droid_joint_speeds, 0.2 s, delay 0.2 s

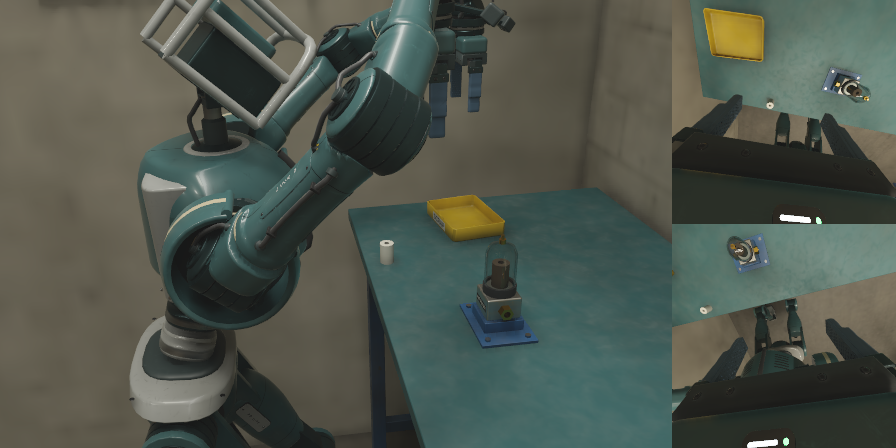R joints 141 29 -89 87 -43 115 -111, 332 -120 427, 0 0 -100, 0 -100 0, 110. L joints 126 34 -94 68 -67 115 -142, 491 232 358, 0 0 -100, 0 -100 0, 110. Torso joints 380. Base. Camera 127 -976 670, 8 91 -42, 99 -10 -5

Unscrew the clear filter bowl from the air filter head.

[0.25, -0.04, -0.50, 0.04, 0.14, -0.30, 0.48, 0.09, 0.00, 0.00, 0.00, 0.00, 0.00, 0.00, 0.00, 0.00, 0.001, 0.000, 0.000, 0.00]
